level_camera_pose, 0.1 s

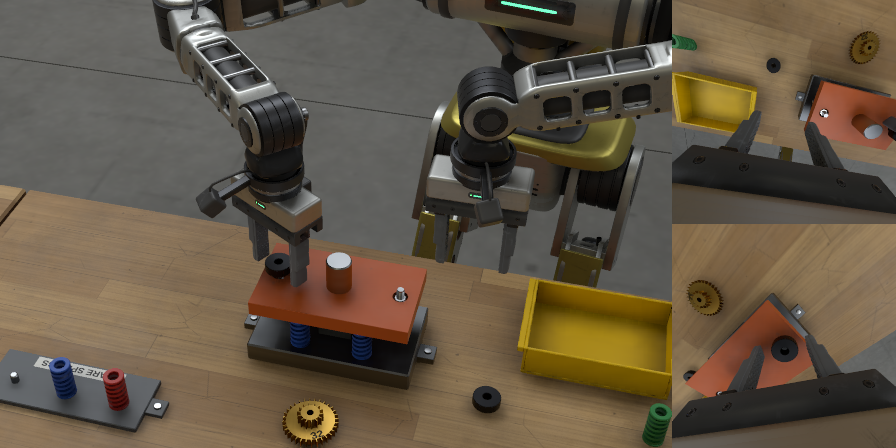R -76 853 946, 0 100 0, -71 0 70, 58. L 154 788 884, 0 100 0, -97 0 26, 62. Base. Camera 972, 0 64 77, 100 1 0
R481713487500600500429500570058 L538697471500600500403500526062 B500500500

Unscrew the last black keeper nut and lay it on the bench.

R481713486500600500473500596058
